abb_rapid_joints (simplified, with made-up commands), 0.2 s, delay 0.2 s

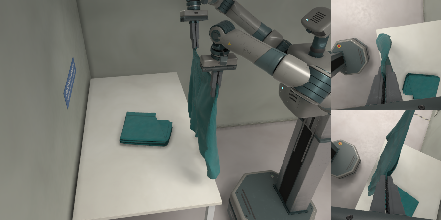R joints 127 38 -96 82 -46 91 -55, 598 -158 1411, 0 43 -90, 97 23 11, 3. L joints 129 32 -103 84 123 -100 -38, 598 195 1364, 0 -3 -100, 100 0 0, 4. Torso joints 788. Base. Camera 926 1119 2007, -11 -79 -60, -99 14 -1
T_ROB_R: MoveAbsJ [127.0,37.8,-96.1,81.6,-46.1,91.0,-54.7], v10, fine, tool0;
T_ROB_R: g_MoveTo 3.1;
T_ROB_L: MoveAbsJ [129.4,32.4,-103.0,84.4,123.0,-100.3,-38.3], v10, fine, tool0;
T_ROB_L: g_MoveTo 3.8;
Set_torso [788.1];
Set_base [0.0,0.0,0.0];

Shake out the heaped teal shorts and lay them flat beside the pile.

T_ROB_R: MoveAbsJ [127.1,37.6,-96.2,81.5,-46.2,91.3,-54.7], v10, fine, tool0;
T_ROB_R: g_MoveTo 3.3;
T_ROB_L: MoveAbsJ [129.4,32.5,-103.0,84.4,123.0,-100.4,-38.4], v10, fine, tool0;
T_ROB_L: g_MoveTo 4.5;
